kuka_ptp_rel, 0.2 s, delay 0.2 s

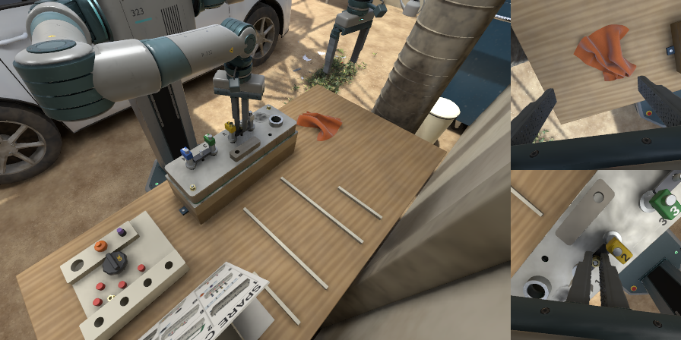R joints 100 16 -96 113 97 -83 152, 488 11 978, 0 0 -100, -83 -56 0, 12. L joints 101 68 -89 105 96 -99 27, 544 448 1040, 0 0 -100, -18 -98 0, 128. Torso joints 694. Base. Camera 918 -356 1482, -43 43 -79, 70 72 1

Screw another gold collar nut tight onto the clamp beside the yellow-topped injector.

R: GRIP(0.4)
